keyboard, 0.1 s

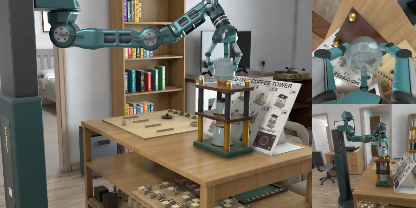R 261 122 1479, 0 100 0, -67 0 74, 79, tips 0 -47 152, 42 24 152, -42 24 152. Base. Camera 1273, 0 18 98, 100 1 0

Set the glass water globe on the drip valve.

> x15
